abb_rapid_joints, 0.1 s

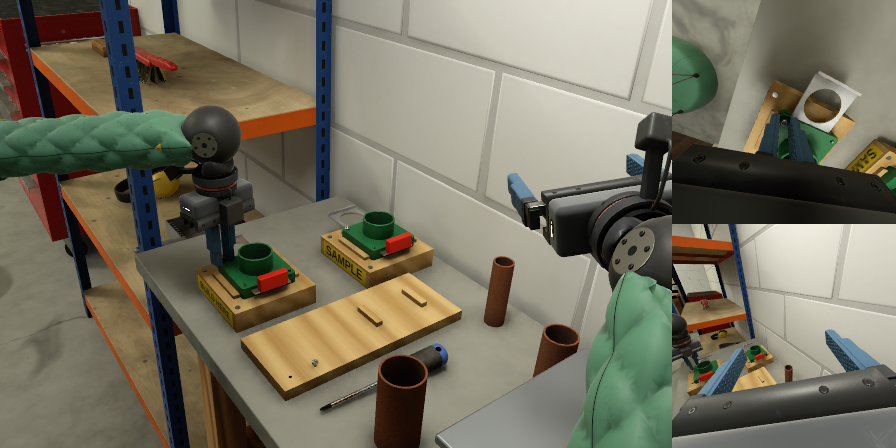R joints 28 30 -11 107 77 -46 140, 874 -220 347, 68 73 -7, 73 -65 20, 110. L joints 47 47 -55 104 -117 96 141, 749 279 70, 0 0 -100, 100 9 0, 14. Torso joints 707. Base. Camera 306 -479 599, 59 65 -48, 74 -67 2
T_ROB_R: MoveAbsJ [28.1,30.1,-10.8,107.1,76.6,-46.3,139.6], vmax, fine, tool0;
T_ROB_R: g_MoveTo 110.0;
T_ROB_L: MoveAbsJ [47.0,46.9,-55.5,103.6,-117.4,96.0,141.2], vmax, fine, tool0;
T_ROB_L: g_MoveTo 13.9;
Set_torso [707.0];
Set_base [0.0,0.0,0.0];

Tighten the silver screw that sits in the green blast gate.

T_ROB_L: MoveAbsJ [46.8,46.7,-55.2,103.5,-117.7,96.2,143.7], vmax, fine, tool0;
Set_base [-0.2,0.0,0.0];
